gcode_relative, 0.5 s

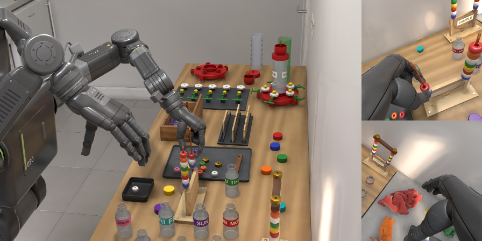R 437 -302 432, 0 0 -100, 100 0 0, 96, tips 15 -12 123, 21 106 124, 4 106 125, -13 107 122, -28 104 102. L 485 168 152, -1 -34 -94, -100 1 0, 6, tips 16 -33 124, 16 -64 125, 7 -45 63, -10 -42 56, -22 -42 51. Base. Camera 745 -1081 914, -20 87 -46, 98 20 -5

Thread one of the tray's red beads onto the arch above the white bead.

T2 G91 G1 X-0.1 Y-0.2 Z-0.7 A0.0 B0.0 C0.0 S0.0
T2 M100 (thumb) -0.5 8.6 2.1
T2 M100 (index) -1.2 -8.7 2.2
T2 M100 (ring) 0.4 -1.1 -0.8
